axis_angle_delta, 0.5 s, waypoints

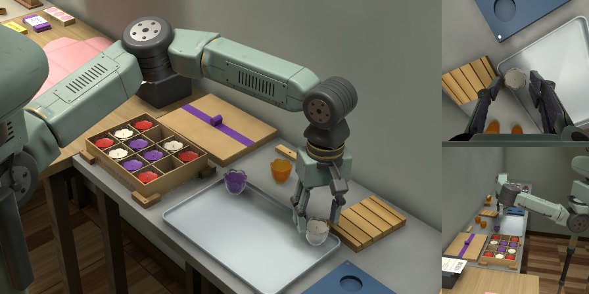R 540 -456 64, 0 0 -100, -67 74 0, 54. Base. Camera -364 -751 877, 72 39 -58, 48 -88 0

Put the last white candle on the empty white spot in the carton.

position: 0.0 0.0 -0.5; gripper: 4.3
base: 0.0 0.0 0.0
